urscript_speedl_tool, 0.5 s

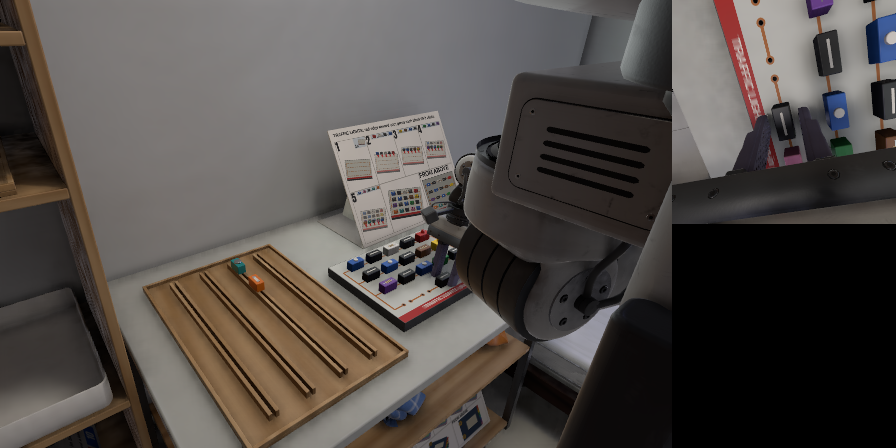R 233 478 720, -16 98 -12, -61 -1 79, 32. Base. Camera 522, 1 45 89, 100 -2 0

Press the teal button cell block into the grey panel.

speedl(in_tool([0.078, 0.057, -0.089, 0.04, 0.00, -0.22]), a=5)
rq_move(181)
set_base([0.000, 0.000, 0.000])
